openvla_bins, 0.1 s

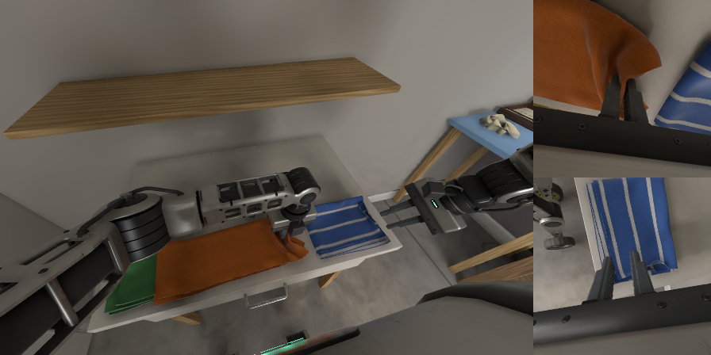R 307 104 474, -49 47 74, -23 -88 41, 22. L 53 158 538, -8 67 74, 96 -15 24, 7. Base. Head -14 49. Camera 1344, 0 -66 -75

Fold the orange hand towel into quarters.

128 128 128 128 128 128 51 122 125 123 127 127 129 8 128 128 128 128 128
